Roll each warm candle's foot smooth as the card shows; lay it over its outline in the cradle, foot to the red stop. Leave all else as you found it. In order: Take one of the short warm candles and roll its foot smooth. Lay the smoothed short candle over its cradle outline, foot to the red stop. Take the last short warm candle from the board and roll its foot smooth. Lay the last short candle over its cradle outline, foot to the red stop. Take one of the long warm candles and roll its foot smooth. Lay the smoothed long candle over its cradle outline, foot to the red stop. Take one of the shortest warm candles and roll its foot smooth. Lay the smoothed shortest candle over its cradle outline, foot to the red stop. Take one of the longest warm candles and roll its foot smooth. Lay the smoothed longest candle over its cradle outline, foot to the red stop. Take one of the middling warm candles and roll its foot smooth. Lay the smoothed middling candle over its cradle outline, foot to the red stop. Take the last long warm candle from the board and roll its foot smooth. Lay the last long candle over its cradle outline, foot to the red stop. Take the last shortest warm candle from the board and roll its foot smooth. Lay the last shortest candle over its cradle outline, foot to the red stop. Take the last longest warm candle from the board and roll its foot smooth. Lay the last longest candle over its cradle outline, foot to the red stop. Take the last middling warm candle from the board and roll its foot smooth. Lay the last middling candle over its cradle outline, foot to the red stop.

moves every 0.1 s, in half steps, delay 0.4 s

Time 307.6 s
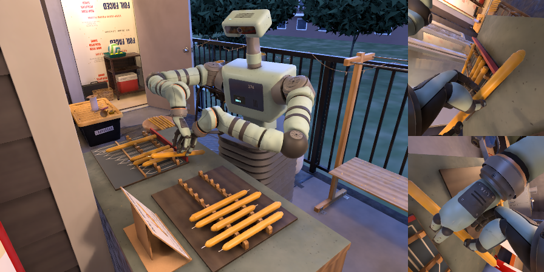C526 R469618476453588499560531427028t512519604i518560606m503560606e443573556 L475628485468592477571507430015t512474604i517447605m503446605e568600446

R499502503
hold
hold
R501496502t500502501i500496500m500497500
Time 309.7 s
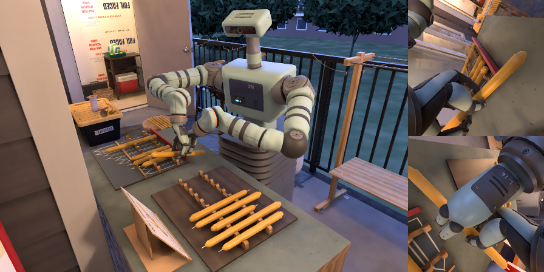C526 R467623476450586501559535427015t513527604i519554605m503554605e442575557 L476627486470593477571506430019t512476605i517445605m503445605e568599445

R502508506493498498500 L533522542505494475500
R501514504 L532528540505494475500
R501516502 L529528539505494475500
R503512501 L523522532504496480500
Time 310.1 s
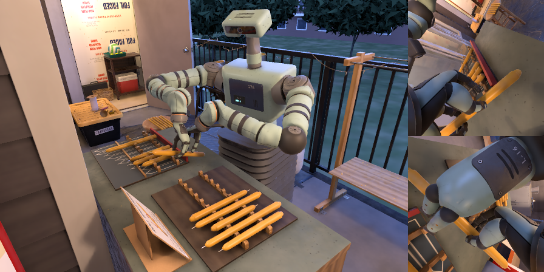C526 R467622477451587492560528425015t513527604i519554605m503554605e440578561 L483627494485597479575497433026t512479605i517442605m503441605e565594445

R503506501 L518516524502498487500
L511508513502498493500
R503498501
Rt501519493m501493497
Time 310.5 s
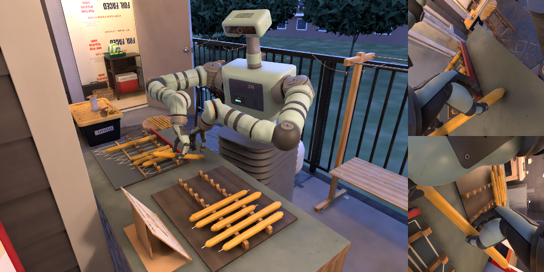C526 R467626477451587491561527425015t513527604i519554605m503554605e440581562 L489633501501598482576487436027t513481605i517441605m503441605e560593447

hold
Lt500496500i500503500m500502500
L500504500t500494500i500508500m500508500
L500510500t500494500i500510500m500510500
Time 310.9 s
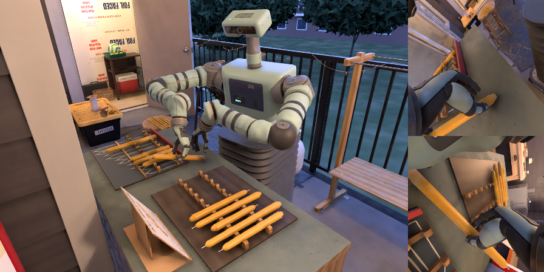C526 R467627477451587491561527425015t513527604i519554605m503554605e440581562 L491635504506598483576484437028t513481605i517441605m503441605e559593447

L502510499t500495500i500505500m500505500
L502508499500498500500t500495500i500504500m500504500
Lt500497500i500501500m501500500
L501500502t500495499i500505499m500503500
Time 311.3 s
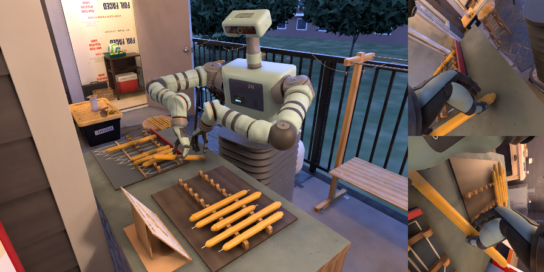C526 R467627477451587491561527425015t513527604i519554605m504554605e440581562 L491636503506598483576485437019t513477605i517446605m503445605e559594447

Lt500498500i500501500m500501500
Lt500495498i500504499m500502499
R503496501501502504500 L503496501501502504500t500500501i500499500m501500500
R506498498514512518500 L509500495514510518500t500501500m500500501
